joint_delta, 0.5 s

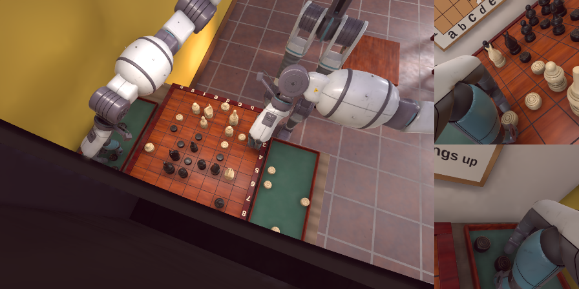R joints 53 27 -24 56 15 -59 36, 892 -450 28, 1 0 -100, 89 -46 1, 20, tips 21 30 154, 23 86 155, 8 55 93. L joints 61 32 -84 115 16 -85 85, 562 -18 54, 0 -1 -100, -100 -3 0, 12, tips 21 -35 154, 23 -79 155, 9 -54 86. Torso joints 553. Base. Camera 890 30 754, -31 -21 -93, -53 85 -1

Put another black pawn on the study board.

R501498500493501507496499t500502499i500498500m500500500 L499500499498498504498488t500497499i500504499m500500500 B500500500
